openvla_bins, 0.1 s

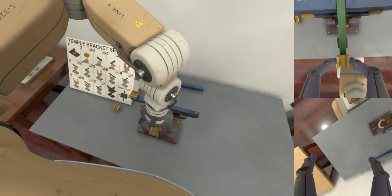R 401 60 299, 0 58 81, -61 -64 46, 126, tips 0 -74 146, 0 74 147. L 26 111 484, 0 59 81, 95 26 -19, 25, tips 0 21 146, 0 -20 146. Base. Head 23 54. Camera 702, 0 -58 -82

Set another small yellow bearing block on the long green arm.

128 128 128 128 128 128 255 128 128 128 128 128 128 128 129 129 128 128 128 21 128 128 128 128 128 128 128 128 128 128 128
